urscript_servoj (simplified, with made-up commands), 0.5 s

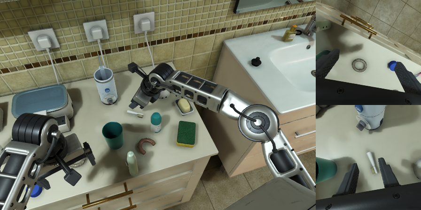R joints 109 10 -127 43 -49 54 -13, 692 -104 107, 43 25 -87, 57 -82 4, 40. L joints 121 29 -107 73 -65 97 -139, 511 179 191, 0 0 -100, 0 100 0, 110. Torso joints 250. Camera 216 104 763, 51 -33 -80, -52 -85 2
right: servoj([1.9026, 0.1750, -2.2158, 0.7420, -0.8508, 0.9362, -0.2214])
right: rq_move(163)
left: servoj([2.1058, 0.5139, -1.8664, 1.2703, -1.1262, 1.6917, -2.4269])
left: rq_move(0)
set_torso([0.250])

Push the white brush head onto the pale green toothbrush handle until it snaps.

right: servoj([1.7884, 0.1027, -2.1748, 0.6017, -0.9368, 0.9154, -0.0608])
left: servoj([2.1063, 0.5130, -1.8660, 1.2681, -1.1254, 1.6932, -2.4279])
